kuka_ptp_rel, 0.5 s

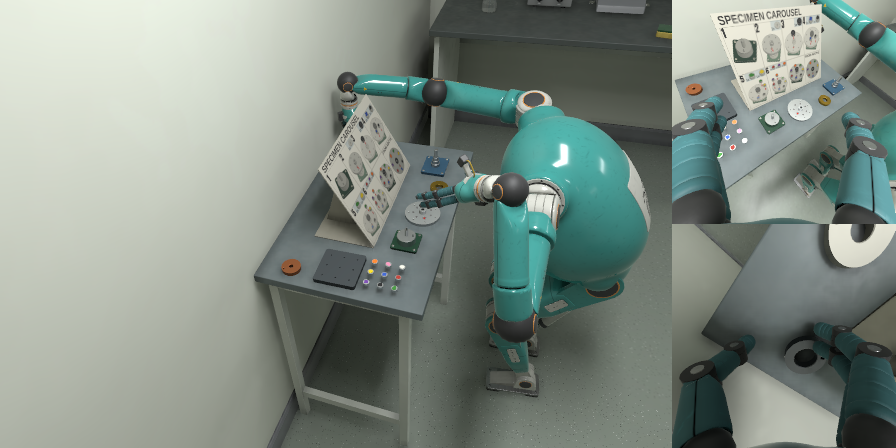R joints 115 42 -55 35 -104 101 66, 701 -239 27, -2 2 -100, -65 76 3, 65, tips 0 -41 146, 12 40 146, -12 41 146. L joints 22 80 86 131 -52 93 -69, 301 300 298, 61 -60 -52, -66 -75 9, 126, tips 0 75 145, 12 -74 147, -12 -74 147. Torso joints 330. Base. Camera 204 1354 1143, 26 -69 -67, -96 -28 -8

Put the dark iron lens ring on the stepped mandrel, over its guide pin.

R: PTP_REL {A1 1.84, A2 -0.66, A3 0.00, A4 -0.77, A5 -0.06, A6 0.88, A7 1.92}
R: GRIP(79.3)
R: SET_thumb({thumb_x 0.0, thumb_y -7.7, thumb_z 0.0})
R: SET_index({index_x 0.0, index_y 6.6, index_z 0.0})
R: SET_middle({middle_x 0.0, middle_y 7.2, middle_z 0.8})
